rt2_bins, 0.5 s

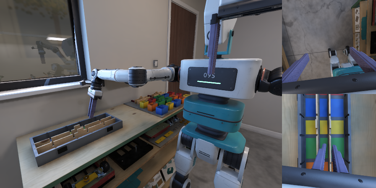R 467 -566 108, 28 -6 -96, -17 -98 1, 18. L 415 150 413, 0 0 -100, 0 -100 0, 128. Base. Camera 793 185 443, -70 -67 -26, -69 73 -2

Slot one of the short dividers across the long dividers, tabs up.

0 35 136 131 128 127 81 163 128 128 128 128 128 128 0 128 128 128
